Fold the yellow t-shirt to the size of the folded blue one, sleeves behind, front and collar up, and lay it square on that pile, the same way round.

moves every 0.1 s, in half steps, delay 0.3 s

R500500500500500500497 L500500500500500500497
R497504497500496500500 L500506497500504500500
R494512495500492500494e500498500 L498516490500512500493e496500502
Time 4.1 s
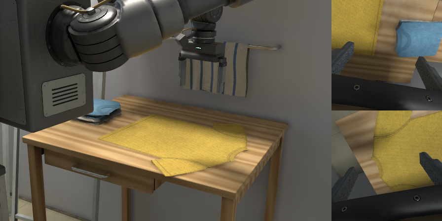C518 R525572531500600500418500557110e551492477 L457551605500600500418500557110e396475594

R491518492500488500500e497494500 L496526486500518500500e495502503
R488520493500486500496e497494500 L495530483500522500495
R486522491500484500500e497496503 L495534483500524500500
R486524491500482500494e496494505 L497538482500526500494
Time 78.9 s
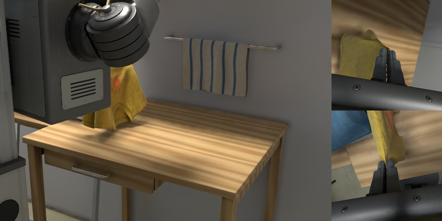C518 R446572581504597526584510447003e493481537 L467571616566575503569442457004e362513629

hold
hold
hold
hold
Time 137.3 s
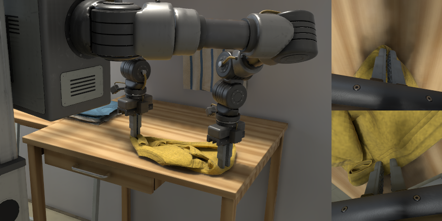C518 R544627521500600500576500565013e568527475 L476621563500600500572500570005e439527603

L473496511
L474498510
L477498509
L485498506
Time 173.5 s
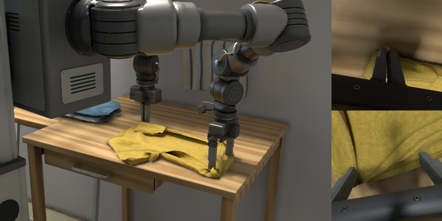C518 R543627528499600500554500584110e566522484 L484624603500600500582500443005e432523610

R524500483e508514471
R524500483e508516471
R525500482
R525500485
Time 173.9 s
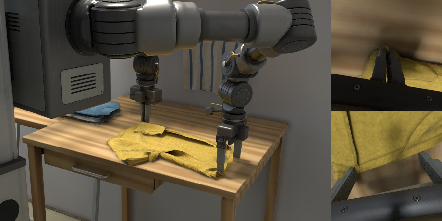C518 R548627525499600500553500584110e567522479 L484624603500600500582500443005e432523610

R525500485
R523498485500502500494
R515488494
R506476502501500498484
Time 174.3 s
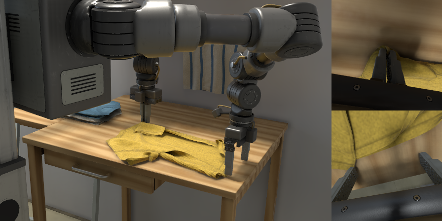C518 R554627521499600500553500585110e569523473 L484624603500600500582500443004e432523610

R502464510
R501456511498500499490
R501454514
R500456513500500500493
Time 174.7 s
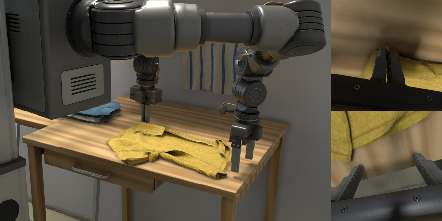C518 R557624520500600501554500584094e569522470 L484624603500600500582500443004e432523610

R501462508
R502470507
R501482506
hold
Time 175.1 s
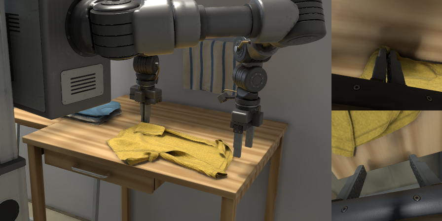C518 R557615522500600500554500584077e569517470 L484624603500600500582500443004e432523610

hold
hold
R494500513500500500495
R487500528500498500490
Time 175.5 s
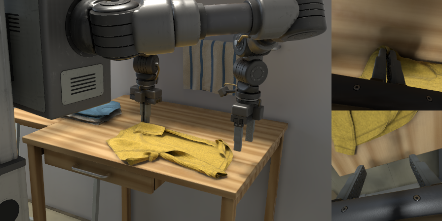C518 R557611523500600500554500584077e569514470 L484624603500600500582500443004e432523610

R481500539
R480502543500498500493
R479502545
R476502548500498500492e483496556
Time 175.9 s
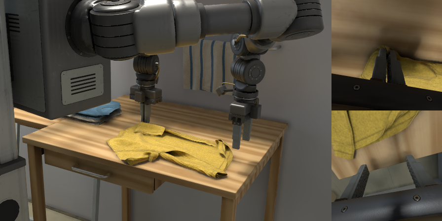C518 R556611527500600500553500585067e568514473 L484624603500600500582500443004e432523610

R474502551
R474502554500498500492
R473504553500498500500
R473504553500498500491
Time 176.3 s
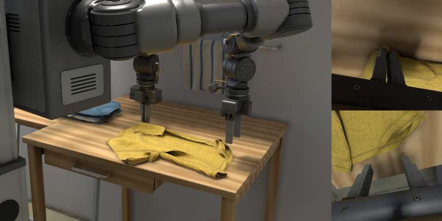C518 R551612537500600500552500585052e566514483 L484624603500600500582500443004e432523610

R469508554500496500500
R466512557500496500492
R465518556
R467522553500498500492
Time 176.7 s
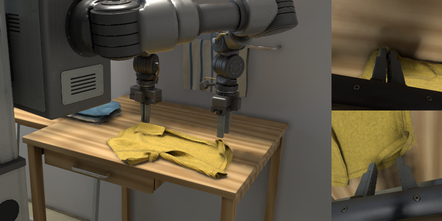C518 R546613548500600500551500586035e561515495 L484624603500600500582500443004e432523610

R474526541500496500500
R482528529
R493530515503498500500
R499532504
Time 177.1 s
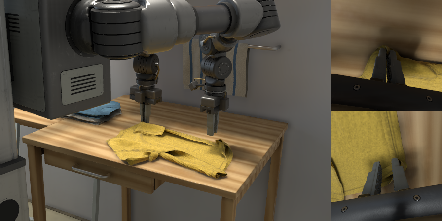C518 R538617560500600499549501587019e555518507 L484624603500600500582500443004e432523610

R503534500
R504532498500500500497
R513520493
R523506488
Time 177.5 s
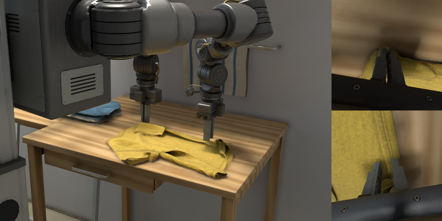C518 R537623563500600500548500588019e552523512 L484624603500600500582500443004e432523610

R527500483
R528498481
R528500484
R527500486
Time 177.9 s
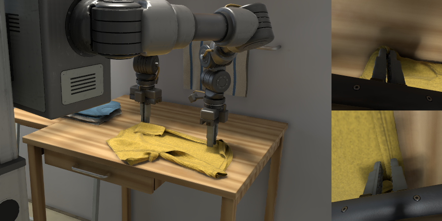C518 R540627561500600500548500588016e552526511 L484624603500600500582500443004e432523610

R528500484
R528500484
R528500484
R528498484
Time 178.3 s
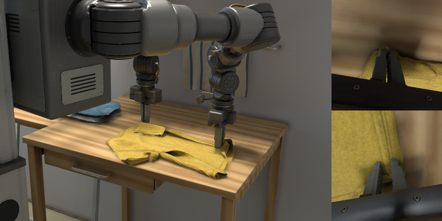C518 R546627558500600500548500588016e555526507 L484624603500600500582500443004e432523610

R528498484
R528500484
R528500484
R528500484
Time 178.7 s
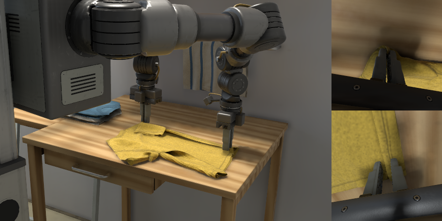C518 R552627554500600500548500588016e557525503 L484624603500600500582500443004e432523610

R528500484
R527500483
R528500484
R528500484
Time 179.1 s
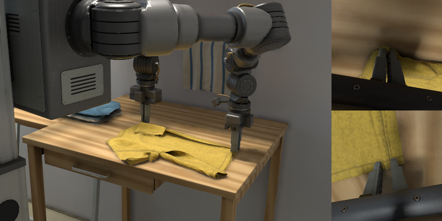C518 R558627551500600500548500588016e559525499 L484624603500600500582500443004e432523610

R528500484
R524498486500500500503
R512488492
R500478497500500500505
